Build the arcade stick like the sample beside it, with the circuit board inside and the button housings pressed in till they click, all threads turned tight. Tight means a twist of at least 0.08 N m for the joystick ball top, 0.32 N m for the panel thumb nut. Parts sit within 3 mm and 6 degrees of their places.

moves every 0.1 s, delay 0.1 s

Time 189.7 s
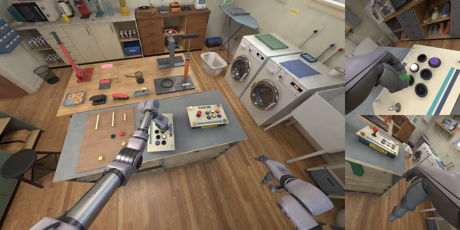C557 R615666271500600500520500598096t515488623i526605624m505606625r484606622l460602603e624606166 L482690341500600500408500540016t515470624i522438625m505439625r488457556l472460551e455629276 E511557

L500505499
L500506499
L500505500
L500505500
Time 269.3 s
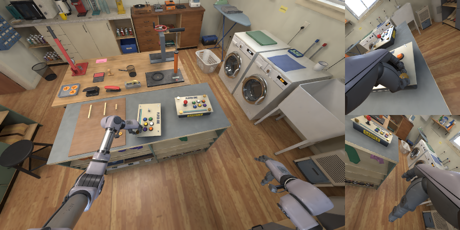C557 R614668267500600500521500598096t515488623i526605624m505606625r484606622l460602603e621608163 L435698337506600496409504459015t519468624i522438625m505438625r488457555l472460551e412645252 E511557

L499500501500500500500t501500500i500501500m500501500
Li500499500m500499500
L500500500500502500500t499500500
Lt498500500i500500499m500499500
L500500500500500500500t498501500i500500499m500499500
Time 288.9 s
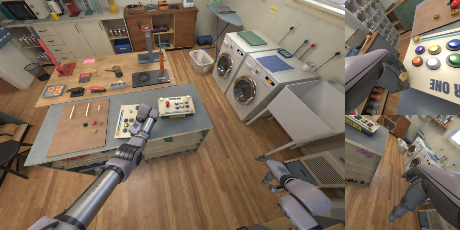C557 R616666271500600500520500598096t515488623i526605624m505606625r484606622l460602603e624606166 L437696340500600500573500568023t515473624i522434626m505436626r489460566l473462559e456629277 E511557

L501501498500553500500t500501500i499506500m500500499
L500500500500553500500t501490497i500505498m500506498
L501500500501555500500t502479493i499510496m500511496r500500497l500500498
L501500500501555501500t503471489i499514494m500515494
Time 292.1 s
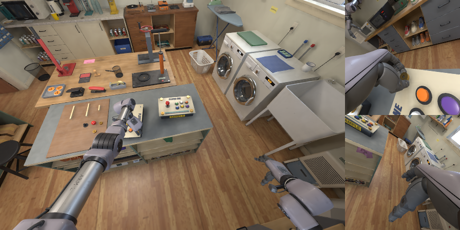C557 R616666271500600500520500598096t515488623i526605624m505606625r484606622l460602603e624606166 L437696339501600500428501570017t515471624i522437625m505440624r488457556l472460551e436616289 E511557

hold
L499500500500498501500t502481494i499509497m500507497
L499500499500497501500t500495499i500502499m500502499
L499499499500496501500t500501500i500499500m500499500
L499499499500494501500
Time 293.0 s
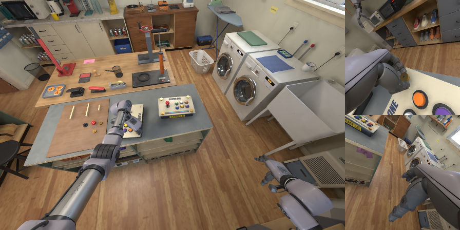C557 R616666271500600500520500598096t515488623i526605624m505606625r484606622l460602603e624606166 L437696339500600500413500549022t515474624i522435625m505438625r488457556l472460551e430628279 E511557

L499500500500447499500m500492499r500502506l501503505
L500500499501446499500t500501500i500498500m500494500r500503507l501502506
L501500499501446499500m500499500r500501506l500501505
L501501500501445499500t500499500m500501501r500500504l500500504
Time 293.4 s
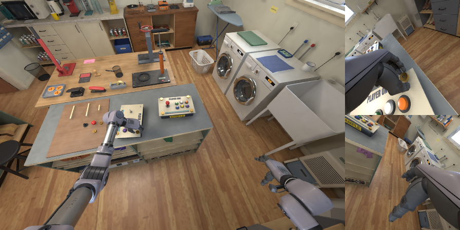C557 R616665269500600500520500598096t515488623i526605624m505606625r484606622l460602603e624605165 L436695337499600499405499469033t515477624i523430625m505429625r489460562l473462556e416643250 E511557

L500500500501445499500
L500500500501445500500r500500501
L501500500502445500500r500500501
L501499501502446501500
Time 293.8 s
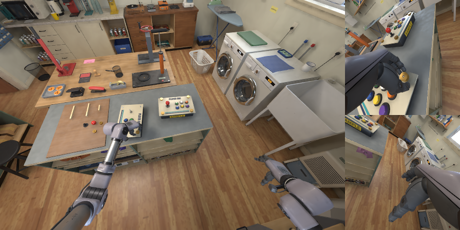C557 R616665269500600500520500598096t515488623i526605624m505606625r484606622l460602603e624605165 L436695337500600498447499415031t515476624i523430625m505430625r489460565l473462559e420649238 E511557

L500499501501444501500
L500499501501444501500
L501499500501445501500
L501500500501446501500
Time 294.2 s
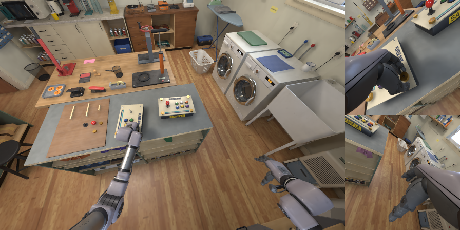C557 R616665269500600500520500598096t515488623i526605624m505606625r484606622l460602603e624605165 L436695337501600499531499405031t515476624i523430625m505430625r489460566l473462559e442653234 E511557

L501500501501445501500
L500499501500446501500
L500499501500445501500
L500499501500445502500
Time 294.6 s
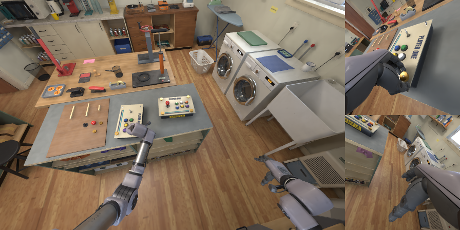C557 R616666271500600500520500598096t515488623i526605624m505606625r484606622l460602603e624606166 L437696339502600499584498446031t515476624i523430625m505430625r489460566l473462559e451651244 E511557

L500499501500446501500
L500499501500445501500
L499499501500445501500
L499500501499446501500
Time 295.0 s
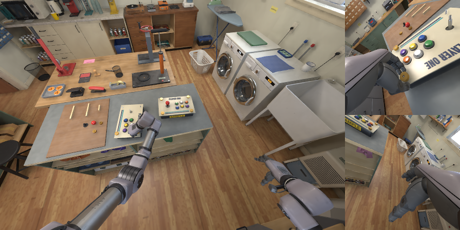C557 R616666271500600500520500598096t515488623i526605624m505606625r484606622l460602603e624606166 L437696339501600500595499532031t515476624i523430625m505430625r489460566l473462559e456636269 E511557

L499500500499454500500
L499499500500473500500
L500500499500491500500
hold
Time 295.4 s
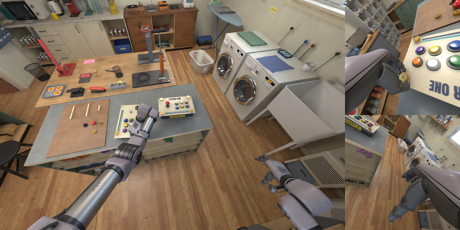C558 R611665270500600500518500598096t515488623i526605624m505606625r484606622l460602603e620605166 L430695336500600500566500575031t515476624i523430625m505430625r489460566l473462559e450623278 E511557

hold
L500500500500502500500t500498500i500502500m500503500
L500500500500504500500t500496500i500504500m500505500
L500500500500504500500m500505500
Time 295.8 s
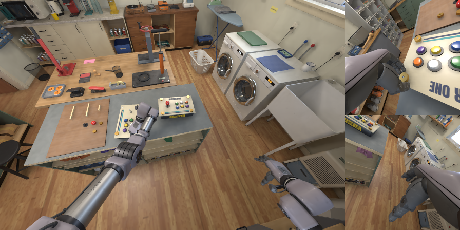C557 R616665269500600500520500598096t515488623i526605624m505606625r484606622l460602603e624605165 L437695337500600500567500574029t515475624i522431625m505431625r489460566l473462559e455624279 E511557

L500500500500507500500t500496500i500504500m500505500
L500500500500524500500t500497500i500504500m500505500
L500501500500543500500t500496500i500504500m500505500
L501501499500552500500t500496499i500501499m500503498
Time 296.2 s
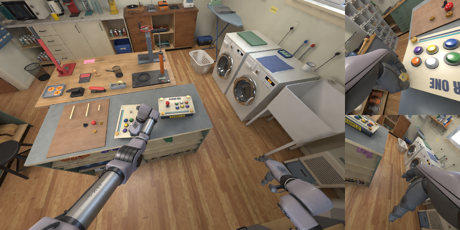C558 R613666269500600500519500598096t515488623i526605624m505606625r484606622l460602603e621606164 L433696336500600500578500562022t515472624i522435625m505436626r489460566l473462559e452629273 E511557

L501500500501553501500t501486496i500506498m500507497r500500498l500500499
L501500500501555501500t502475491i499511496m500511494r500500497l500500497
L500500500501555500500t502474490i499513496m500513494
L500500500500554500500t501474490i499514495m500514494r500500497
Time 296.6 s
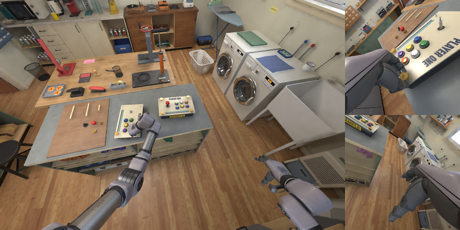C557 R616665269500600500520500598096t515488623i526605624m505606625r484606622l460602603e624605165 L437695337500600500600500490018t516470624i522435625m505438625r489460564l473462558e456644254 E511557

L500499500501554500500t501475491i499514496r500500497l500500498
L500499500501553500500l500500498
L500499500501555500500r500500497l500500498
L500499500501555500500l500499498
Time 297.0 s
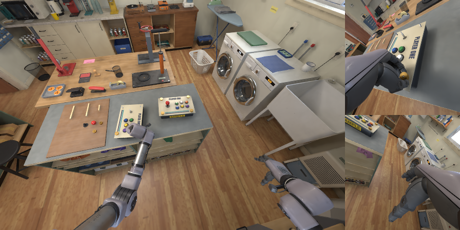C557 R616666271500600500520500598096t515488623i526605624m505606625r484606622l460602603e624606166 L437696339500600499565499424018t515469624i522436625m505438625r489460561l473462555e448653239 E511557

L500499500501554500500
L500499501500553499500r500499498l500499498
L500500501500554499500
L500499500500555499500
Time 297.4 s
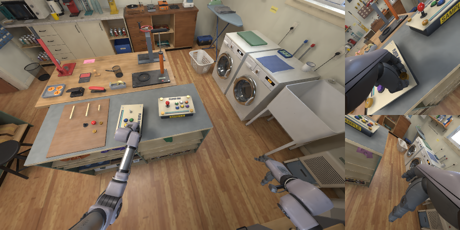C557 R616665269500600500520500598096t515488623i526605624m505606625r484606622l460602603e624605165 L437695337499600500482499402017t515469624i522436625m505438625r488459558l473461552e427652234 E511557

L500499500500553499500r500499498l500499499
L500500500499554499500
L500500501499555499500
L500499501499555499500
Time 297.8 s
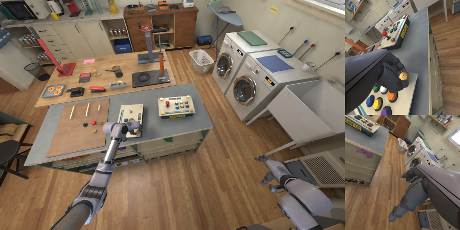C557 R616665269500600500520500598096t515488623i526605624m505606625r484606622l460602603e624605165 L436695337499600500424499435017t515469624i522436625m505438625r488458556l472460551e417647243 E511557

L500499500499553499500
L500500500499553500500
L500500501499553500500
L500499500499545500500
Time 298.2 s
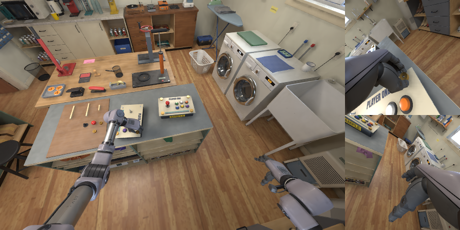C557 R616665269500600500520500598096t515488623i526605624m505606625r484606622l460602603e624605165 L436695337500600501400499507017t515469624i522436625m505438625r488458556l472460551e421637263 E511557

L500499500499536500500
L500500500499530501500
L500499500499524501500t502477492i499512496m500512495r500499500
L501499499499514501500t503475490i499514495m500513494
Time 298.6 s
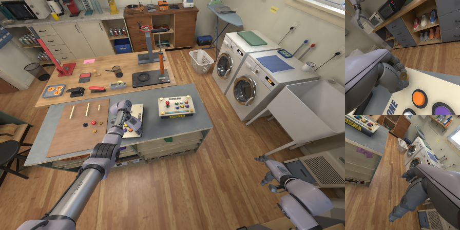C557 R616666271500600500520500598096t515488623i526605624m505606625r484606622l460602603e624606166 L436696340501600501420500559017t515469624i522436625m505438625r488458556l472460551e432623283 E511557

hold
Lt502480493i499511496m500510495
Li499510497
Lt501487496i500506498m500506497
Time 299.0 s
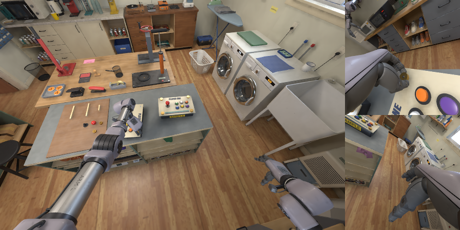C557 R616666271500600500520500598096t515488623i526605624m505606625r484606622l460602603e624606166 L437696339500600500428500569018t515470624i522437625m505438625r488457556l472460551e436617288 E511557

L500499500500499500500t500497500i500501500m500501500
L500499500500498500500t501500500i500499500m500499500
L500499500500497500500t500500499
L499499500500491500500i500499500m500499500
L499499500500477500500t500500499i500499500m500499500
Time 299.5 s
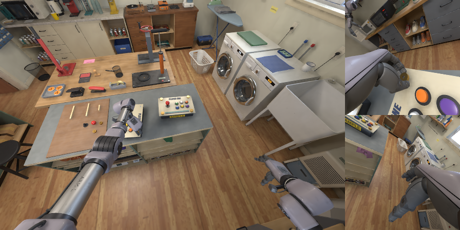C557 R616666271500600500520500598096t515488623i526605624m505606625r484606622l460602603e624606166 L437696339500600500426500567022t515473624i522435625m505437625r488457556l472460551e435619286 E511557

L499500500500466500500t500503500i500496500m500496500
L500500500500457500500t500505501i501494500m500493500r500502504l500501503
L500500500501450499500t500504501i500496500r500501505l501502505
L500500499501447499500t500502500i500499500m500497500r500501505l501502506
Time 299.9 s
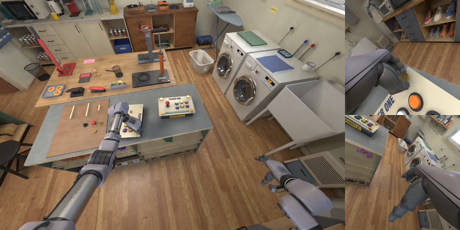C557 R616665269500600500520500598096t515488623i526605624m505606625r484606622l460602603e624605165 L436695338499600500402499519030t515476624i523430625m505431625r488458558l472461553e422636265 E511557

L500500499501446499500r500501506l500501505
L501500500501445499500
L500500500501445499500r500501504l500500502
L501500500501446499500
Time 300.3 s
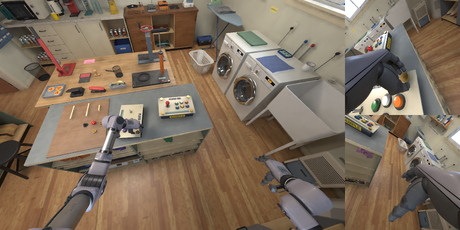C557 R616665269500600500520500598096t515488623i526605624m505606625r484606622l460602603e624605165 L436695337499600499412498453032t515477624i523430625m505430625r489459564l473462558e416644249 E511557

L501500501501446499500
L500501501501446500500r500500501
L500500501501447501500
L500500500501445501500
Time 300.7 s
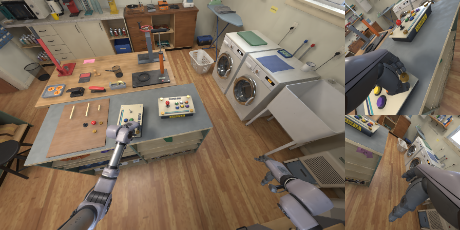C557 R616666271500600500520500598096t515488623i526605624m505606625r484606622l460602603e624606166 L436696339501600499479499402032t515477624i523430625m505430625r489460566l473462559e430654235 E511557

L501500500501445501500
L501500501500445501500
L501500502500446501500
L500500502500446502500
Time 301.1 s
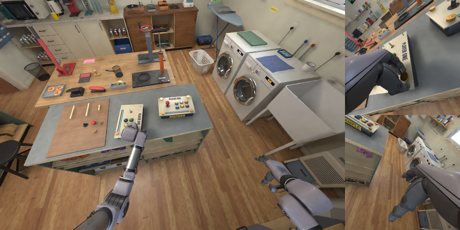C557 R616666271500600500520500598096t515488623i526605624m505606625r484606622l460602603e624606166 L436696339501600499546499411032t515477624i523430625m505430625r489460566l473462559e443654236 E511557

L501500501500446502500
L501500501500446501500
L501500501499445501500
L500499501499446501500
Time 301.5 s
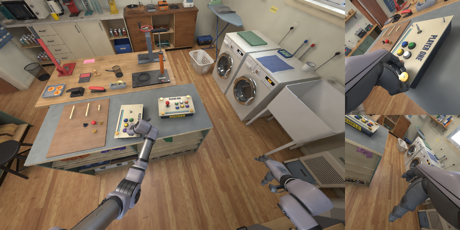C557 R616665269500600500520500598096t515488623i526605624m505606625r484606622l460602603e624605165 L437695337501600501596499471032t515477624i523430625m505430625r489460566l473462559e454647248 E511557

L500499501499445500500
L499499501499445500500
L499500500499446500500
L500499499499459500500
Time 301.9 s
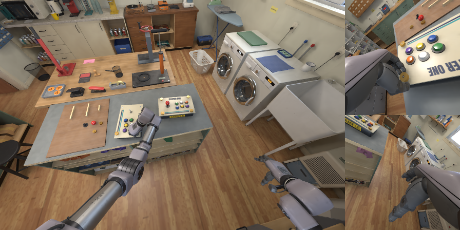C557 R616666271500600500520500598096t515488623i526605624m505606625r484606622l460602603e624606166 L437696340501600501589499546032t515477624i523430625m505430625r489460566l473462559e456635271 E511557

L500499499499481500500
hold
hold
hold
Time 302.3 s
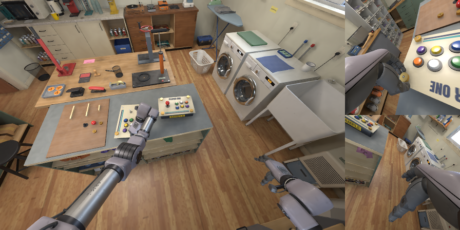C557 R616665269500600500520500598096t515488623i526605624m505606625r484606622l460602603e624605165 L437695337500600500566500575032t515477624i523430625m505430625r489460566l473462559e455623279 E511557

hold
L500500500500502500500t500499500i500501500m500502500
L500499501500503500500t500496500i500504500m500505500
L500500500499504500500m500505500
L500500500500507500500i500504500m500505500
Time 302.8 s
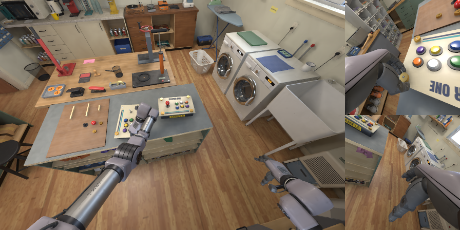C557 R616665269500600500520500598096t515488623i526605624m505606625r484606622l460602603e624605165 L436695337500600500568500573029t515476624i522431625m505432625r489460566l473462559e455624279 E511557

L500500500500524500500t500497500i500504500m500505500
L501501500500543500500i500504500m500502500
L501501499500553500500t500500501i500505500m500499500
L500500499500554501500t500497500i500502500m500503499
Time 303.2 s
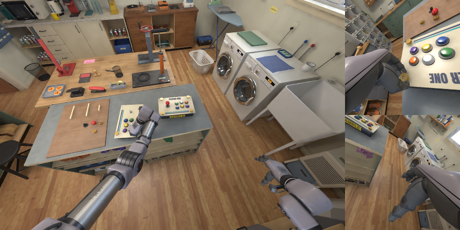C557 R616665269500600500520500598096t515488623i526605624m505606625r484606622l460602603e624605165 L437695338501600500588500547021t515473624i522436625m505436626r489460566l473462559e456633270 E511557

L501500500501554501500t501486496i499507497m500508497r500500498l500500498
L501500500501553500500t502475491i499512495m500513494r500500497
L500500500501554500500t502474490i499515495m500514494l500500497
L500500500501554500500t502475490i499516495m500514494r500500497
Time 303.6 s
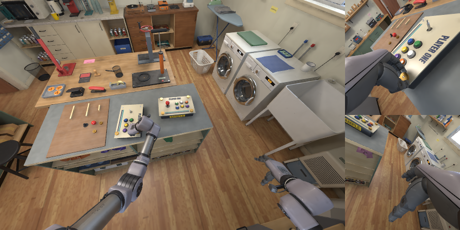C557 R616665269500600500520500598096t515488623i526605624m505606625r484606622l460602603e624605165 L437695337500600499593499462018t516470624i522436625m505438625r489460564l473462558e453649244 E511557

L500499500501554500500r500500497l500500498
L500499500501555500500l500500498
L500499500500555500500r500500497l500500498
L500499500500554500500
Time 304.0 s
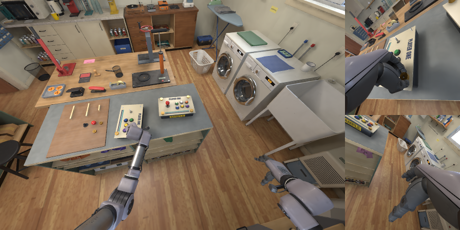C557 R616666271500600500520500598096t515488623i526605624m505606625r484606622l460602603e624606166 L436696339500600499539500408017t516470624i522436625m505438625r489460561l473462555e440654235 E511557

L500499500500554499500r500499497l500499498
L500499500500554499500
L500499500500555499500
L500499500500555499500t501475491r500499498l500499498
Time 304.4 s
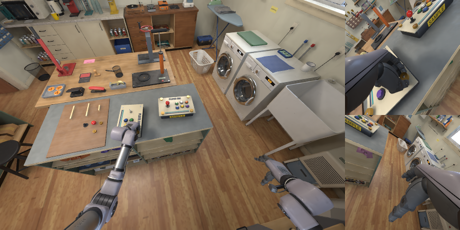C557 R616665269500600500520500598096t515488623i526605624m505606625r484606622l460602603e624605165 L436695337499600499473499404017t516470624i522436625m505438625r488459558l473462553e427652234 E511557

L500499500499555499500
L500499500499554499500
L500499500499554499500
L499499500499555499500
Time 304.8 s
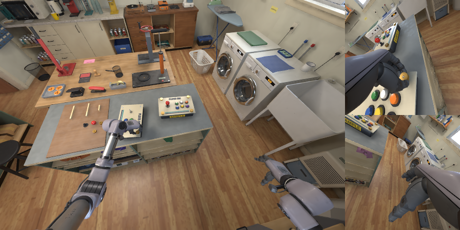C557 R616666271500600500520500598096t515488623i526605624m505606625r484606622l460602603e624606166 L437696339499600500413499451018t515470624i522437625m505438625r488458556l472461551e416646250 E511557

L499500500499555499500
L499500500499553500500
L500499500499545500500
L500499500499534500500
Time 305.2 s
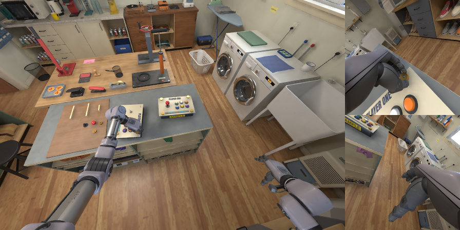C557 R616666271500600500520500598096t515488623i526605624m505606625r484606622l460602603e624606166 L437697339500600501404500526017t515470624i522437625m505438625r488458556l472461551e425634271 E511557

L500499501499529500500
L500499500500525501500
L500499500500515501500
hold
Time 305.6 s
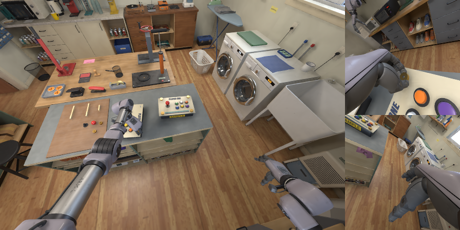C557 R616666271500600500520500598096t515488623i526605624m505606625r484606622l460602603e624606166 L437696339501600500424500565018t515470624i522437625m505438625r488458556l472461551e434620286 E511557

hold
hold
hold
hold
L500499501500501500500t504474490m500513495r500499500l500499500
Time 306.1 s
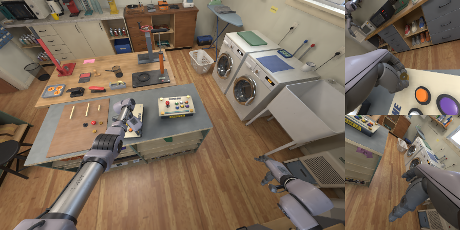C557 R616666271500600500520500598096t515488623i526605624m505606625r484606622l460602603e624606166 L437696339500600500427500568018t514470624i522437625m505438625r488458556l472461551e436617288 E511557

hold
hold
hold
L500499501500499500500t502483495i499510497m500508497
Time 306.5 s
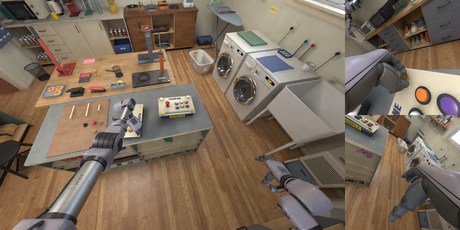C557 R616666271500600500520500598096t515488623i526605624m505606625r484606622l460602603e624606166 L437696339500600500428500569018t515470624i522437625m505439625r488457556l472460551e436615289 E511557

L500499500500497500500t500496499i500502499m500502499
L500498500500497500500t500501500i500499500m500499500
L499498500500495500500
L499499501500482500500i500499500m500499500
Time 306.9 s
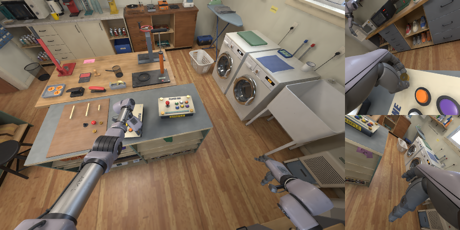C557 R616665269500600500520500598096t515488623i526605624m505606625r484606622l460602603e624605165 L437695337500600500425500566021t515473624i522436625m505437626r488457556l472460551e435617285 E511557

L499500501500468500500t500500499
L499500499500460500500t500503500i500497500m500496500
L500500500501453500500t500505500i501495499m500493499r500502504l500501503
L500500499501449499500i501495499m500493499r500501505l500501504
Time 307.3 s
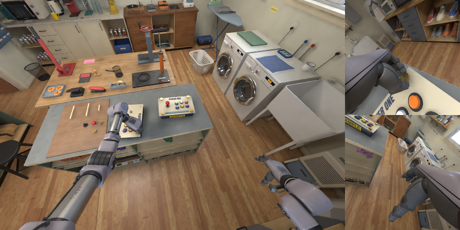C557 R616665269500600500520500598096t515488623i526605624m505606625r484606622l460602603e624605165 L436694338499600500401499516027t515475624i522432625m505433625r488457557l472460552e423634267 E511557

L500500499500447499500t500502501i500498500m500496500r500501505l500501504
L500500500500446499500m500499500r500501505l500501504
L501501500501445499500r500501505l500501504
L501501499502445499500t500499500m500501500r500501504l500501504
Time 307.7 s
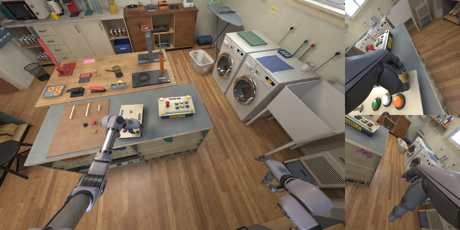C557 R616665269500600500520500598096t515488623i526605624m505606625r484606622l460602603e624605165 L436694338499600499413499451032t515477625i523430625m505429625r489459563l473461556e416643251 E511557

L501500500501446500500l500501502
L500500500501446500500
L500500500501447500500
L500501500501446501500
